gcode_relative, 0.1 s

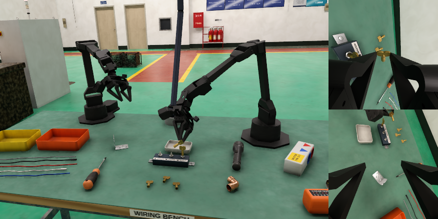R 306 -108 1069, 29 58 -76, 95 -5 32, 66. L 405 177 964, 79 9 -61, 62 -13 78, 24. Camera 1225 464 1391, -87 -37 -33, -37 93 -5

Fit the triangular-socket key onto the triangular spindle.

T2 G91 G1 X-1.5 Y-9.2 Z-0.2 A7.0 B1.2 C-5.0 S19.3
